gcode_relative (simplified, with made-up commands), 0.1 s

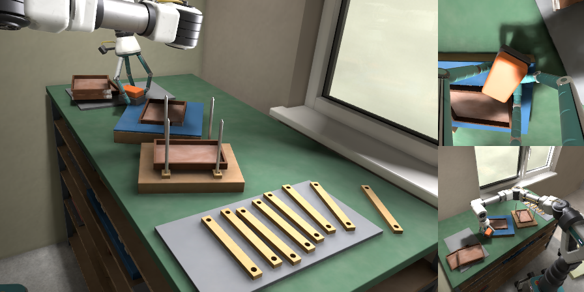R 503 -412 858, -14 -17 -97, 78 -62 0, 36, tips 0 -41 199, 6 15 194, -2 16 193. Base. Camera -721 -491 1290, 88 -16 -44, -14 -99 8

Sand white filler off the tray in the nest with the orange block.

G91 G1 X-15.4 Y2.2 Z-1.9 A0.0 B0.0 C0.0 S20.9
